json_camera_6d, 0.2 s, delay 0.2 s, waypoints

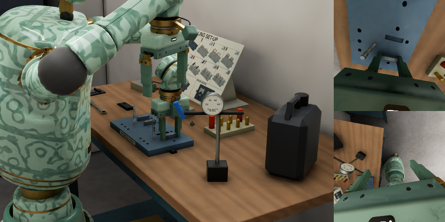R -4 -59 1241, 0 93 36, -63 28 -73, 110. L 11 75 1733, 0 94 35, 87 -18 46, 42. Base. Camera 716, -1 -94 -35
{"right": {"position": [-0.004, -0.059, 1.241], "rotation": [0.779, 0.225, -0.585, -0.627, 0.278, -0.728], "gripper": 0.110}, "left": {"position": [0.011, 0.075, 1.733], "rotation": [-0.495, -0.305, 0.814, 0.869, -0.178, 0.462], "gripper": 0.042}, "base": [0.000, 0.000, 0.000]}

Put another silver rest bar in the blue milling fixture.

{"right": {"position": [-0.004, -0.059, 1.241], "rotation": [0.782, 0.221, -0.582, -0.623, 0.277, -0.732], "gripper": 0.110}, "left": {"position": [0.011, 0.074, 1.733], "rotation": [-0.496, -0.307, 0.812, 0.868, -0.181, 0.462], "gripper": 0.052}, "base": [0.000, 0.000, 0.000]}
